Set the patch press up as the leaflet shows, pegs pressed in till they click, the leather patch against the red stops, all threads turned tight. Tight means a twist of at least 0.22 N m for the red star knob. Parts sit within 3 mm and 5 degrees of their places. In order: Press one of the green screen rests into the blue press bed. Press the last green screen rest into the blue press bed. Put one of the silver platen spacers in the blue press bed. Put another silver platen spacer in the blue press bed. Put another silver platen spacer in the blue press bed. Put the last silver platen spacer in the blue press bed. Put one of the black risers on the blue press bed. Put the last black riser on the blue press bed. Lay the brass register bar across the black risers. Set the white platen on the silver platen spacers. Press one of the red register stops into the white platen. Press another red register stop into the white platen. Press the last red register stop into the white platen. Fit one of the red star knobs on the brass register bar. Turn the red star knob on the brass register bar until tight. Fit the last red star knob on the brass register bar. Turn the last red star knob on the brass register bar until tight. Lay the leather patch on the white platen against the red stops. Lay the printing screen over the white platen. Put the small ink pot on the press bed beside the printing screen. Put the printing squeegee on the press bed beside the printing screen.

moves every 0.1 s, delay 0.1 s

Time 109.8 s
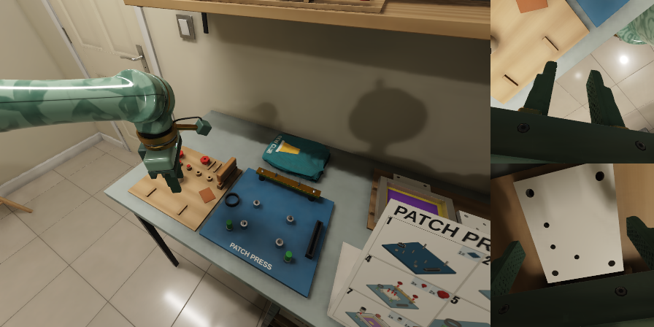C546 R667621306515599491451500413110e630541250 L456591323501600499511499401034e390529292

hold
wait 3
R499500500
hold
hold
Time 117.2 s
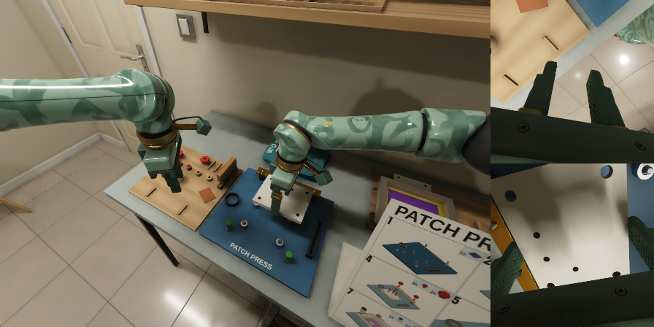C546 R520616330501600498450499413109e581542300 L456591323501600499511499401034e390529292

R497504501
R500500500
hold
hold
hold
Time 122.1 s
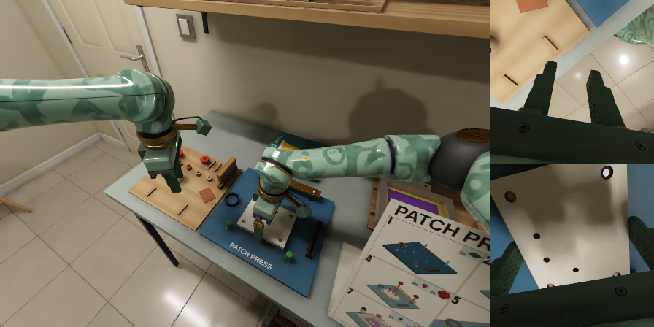C546 R512628319499600500451500413110e578550300 L456591323501600499511499401034e390529292

R507499496
R508498496
R507498496
R507498496
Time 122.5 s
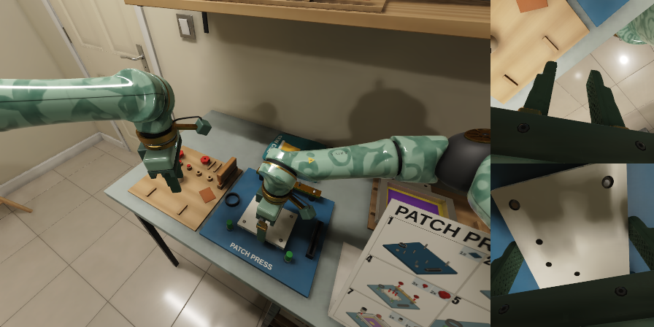C546 R514628318499600500451499413110e581549299 L456591323501600499511499401034e390529292

R506498497
R507497496
R507497496
R506498497
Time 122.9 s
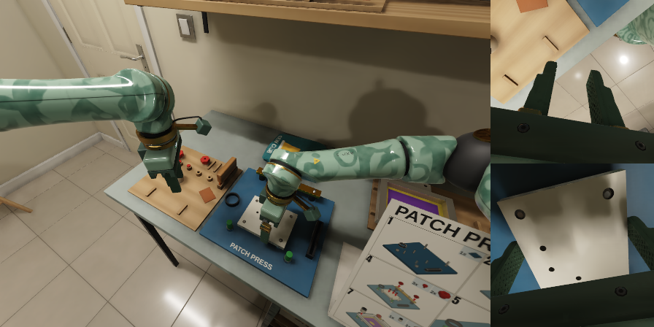C546 R516627316499600500451499413110e583549298 L456591323501600499511499401034e390529292

R507498497
R507498496
R507498496
R506497496
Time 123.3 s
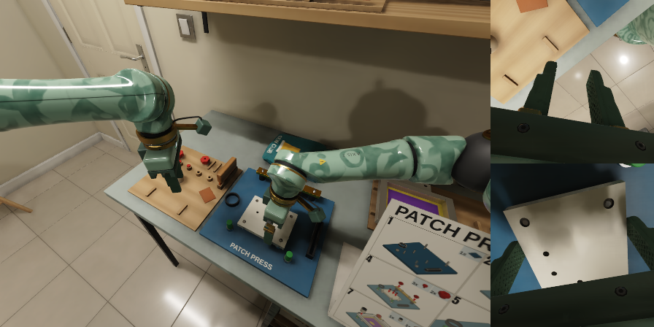C546 R518627315499600500451499413110e585548298 L456591323501600499511499401034e390529292

R507497497
R507498497
R505498497
hold
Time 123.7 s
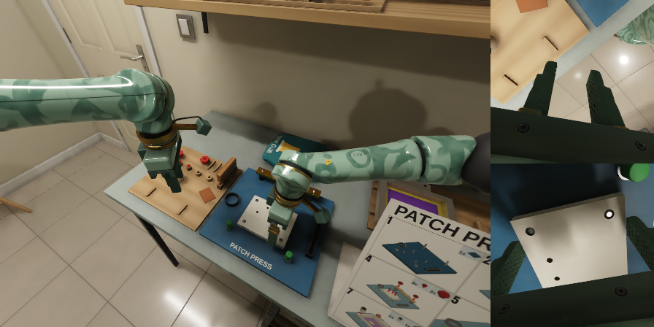C546 R521626314499600500451499413110e587547297 L456591323501600499511499401034e390529292

hold
hold
hold
R501495499
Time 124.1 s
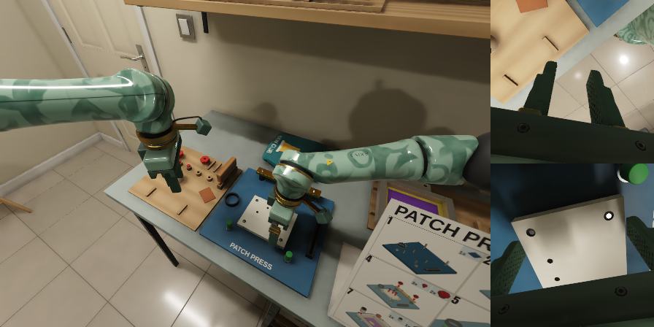C546 R521626314500600500451499413110e587547297 L456591323501600499511499401034e390529292

R501489499
R505477499
R510465498
R514457496500496500500
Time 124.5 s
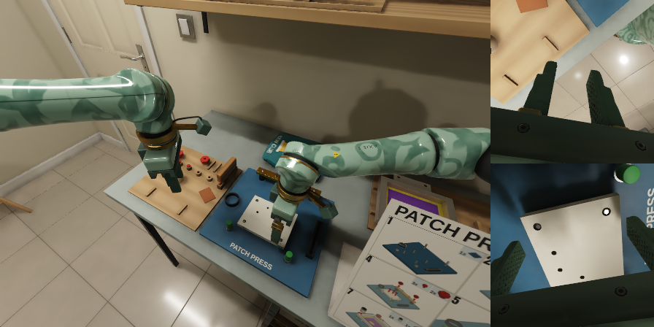C546 R523616314499600500451500413110e591541296 L456591323501600499511499401034e390529292

R517453495500491500500
R518451496500490499500
R518451496500491499500
R518450495499492500500
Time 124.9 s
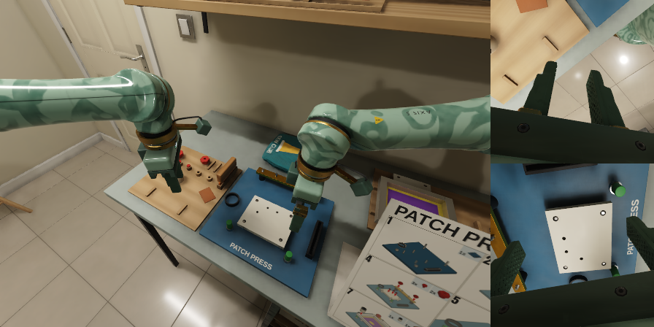C546 R530596312500600501462500407110e598528290 L456591323501600499511499401034e390529292

R518451495499493500500
R518451495500493499500
R518451496500493499500
R517453496499493499500
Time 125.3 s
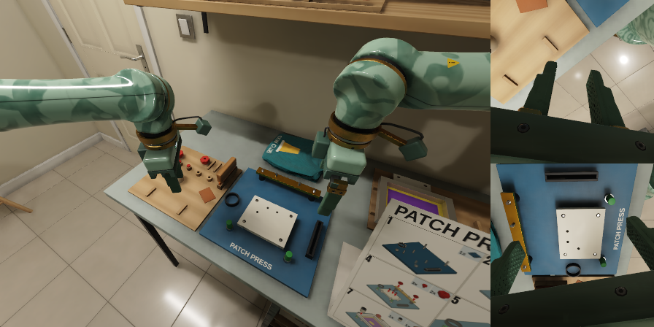C546 R538574310500600501472500404110e605516282 L456591323501600499511499401034e390529292

R515457496499494499500
R512467497500495500500
R508478498500497500500
R504489499
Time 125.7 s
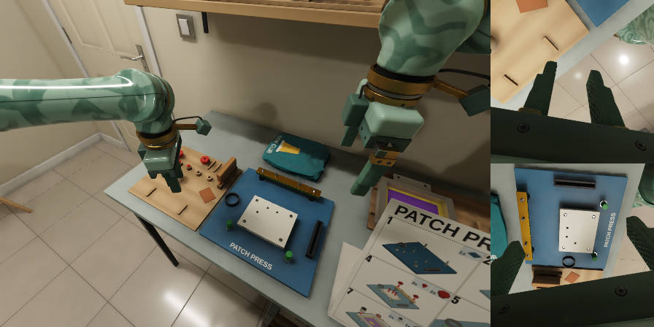C546 R543560309500600500479500402110e608510276 L456591323501600499511499401034e390529292

hold
hold
hold
R500499499500499500500
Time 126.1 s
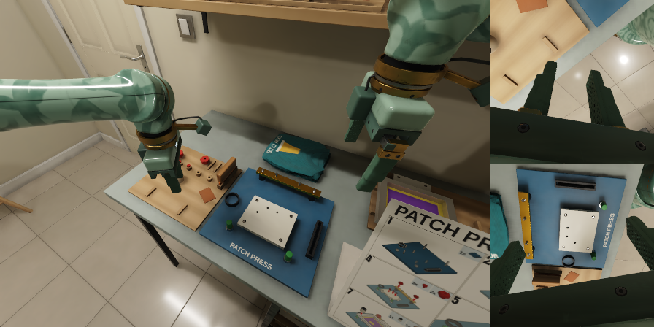C546 R544559309500600500480500402110e608509276 L456591323501600499511499401034e390529292

B500501493
B501503481
R501500500 B502506468
B502508456
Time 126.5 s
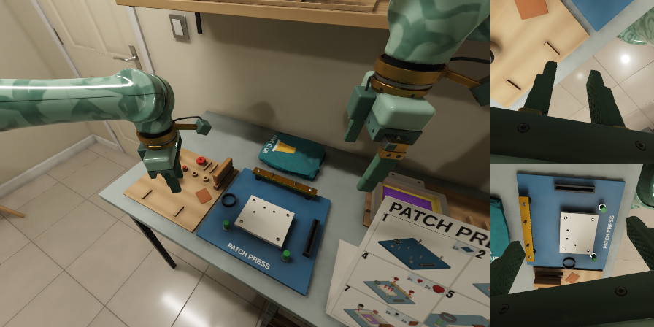C546 R544559309500600500480500402110e608509276 L456591323501600499511499401034e390529292

B502509445
B503510436
B504511430
B504512425
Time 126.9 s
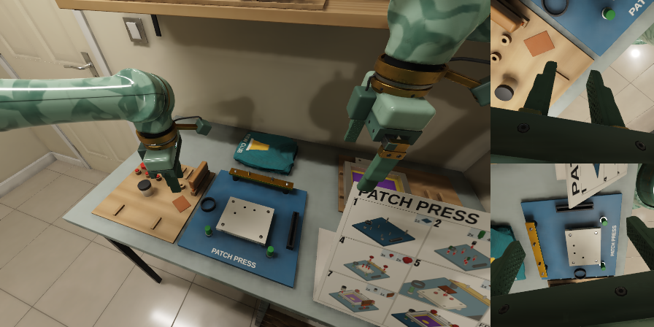C546 R544559309500600500480500402110e608509276 L456591323501600499511499401034e390529292

B504513424
B503513426
B503512430
B503510435
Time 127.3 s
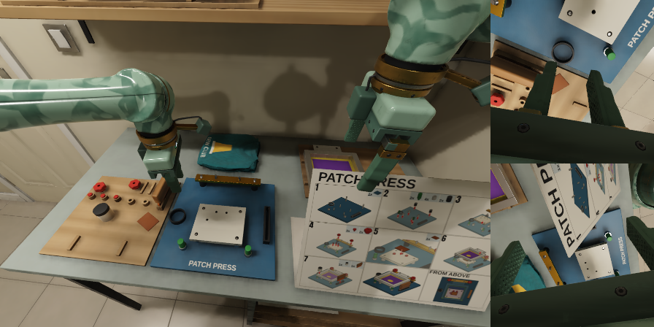C546 R544559309500600500480500402110e608509276 L456591323501600499511499401034e390529292

B503509443
B502508455
B502506466
B501503479
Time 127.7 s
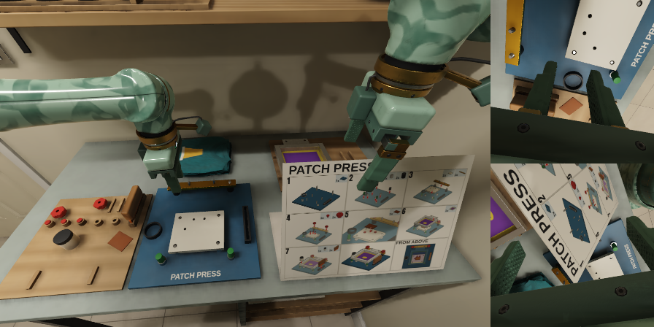C546 R544559309500600500480500402110e608509276 L456591323501600499511499401034e390529292

hold
hold
hold
hold
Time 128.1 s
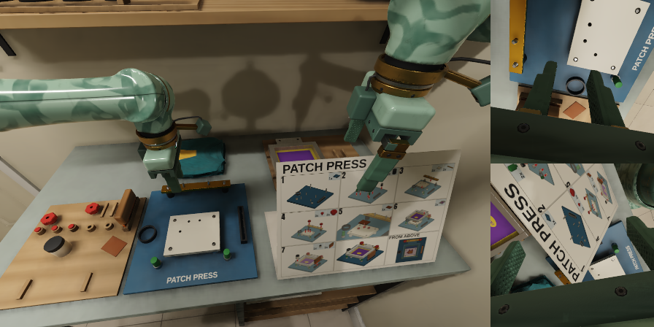C546 R544559309500600500480500402110e608509276 L456591323501600499511499401034e390529292

hold
L498500499500499500490
L488503498500497500500
L475507497500494500500
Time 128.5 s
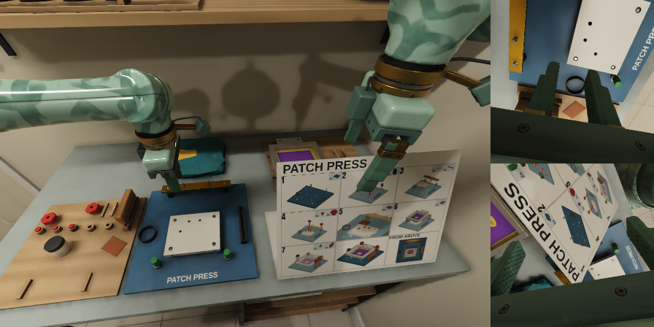C546 R544559309500600500480500402110e608509276 L454591323501600499513499401024e388529291

L462510496500490500500
L453513496500487500500
L449514495500486500500
L448514495500486500500
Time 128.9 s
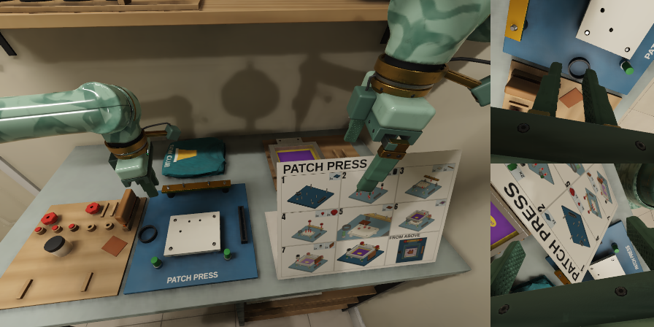C546 R544559309500600500480500402110e608509276 L435597321502600500530499405024e376533279

L448514495499486501500
L448514495499486501500
L448514495500486501500
L448514495500486501500
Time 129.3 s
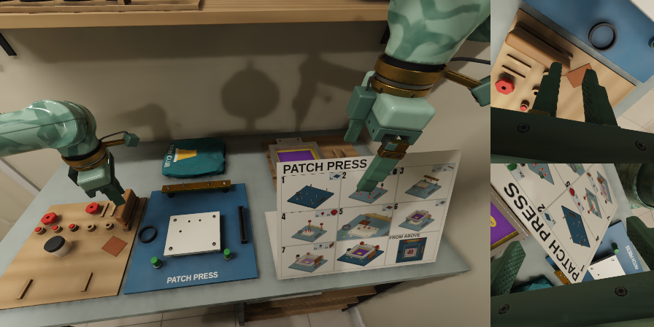C546 R544559309500600500480500402110e608509276 L413603320502600500550499413024e365537265

L449514495500486500500
L449514495500486500500
L448514495500486501500
L448514495500485501500
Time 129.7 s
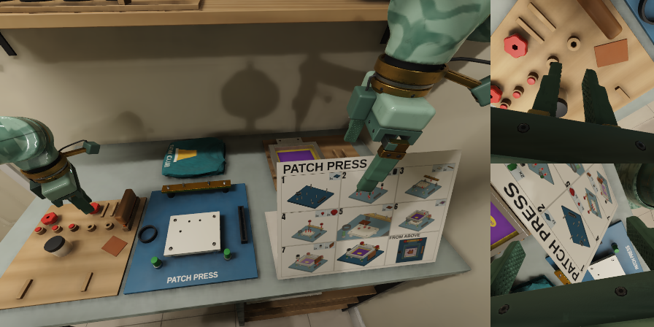C546 R544559309500600500480500402110e608509276 L390609318502600500567498426024e361540253

L450514495500484501500
L452514495500483501500
L457513496500486500500
L463512496500490500500
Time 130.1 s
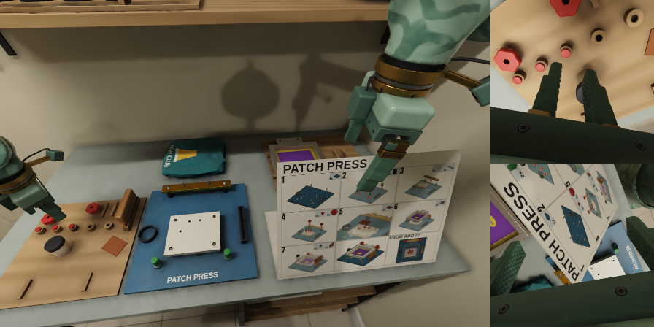C546 R544559309500600500480500402110e608509276 L370616317502600500583498444024e359541247

L473511497500495501500
L482509498
L491505499
hold
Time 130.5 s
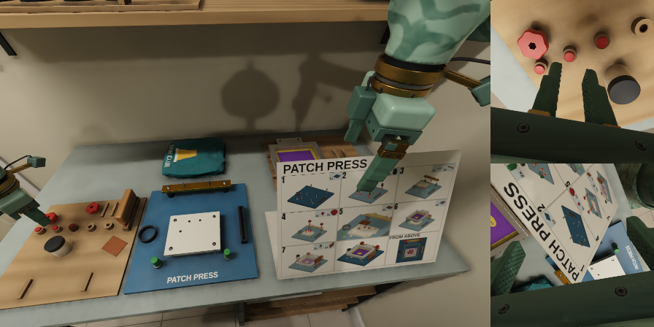C546 R544559309500600500480500402110e608509276 L361620316502600500585499447024e359542247

hold
hold
hold
L500510500
L501521501501500500500
